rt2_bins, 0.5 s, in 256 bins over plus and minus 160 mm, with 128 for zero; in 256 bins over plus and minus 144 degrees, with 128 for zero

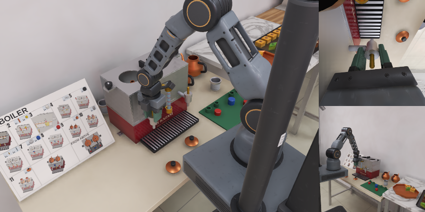R 439 141 895, 0 0 -100, -94 -33 0, 34. Base. Camera -268 540 1604, 66 -40 -63, -55 -83 -5

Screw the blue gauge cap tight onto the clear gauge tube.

0 128 128 128 128 128 128 119 128 128 128
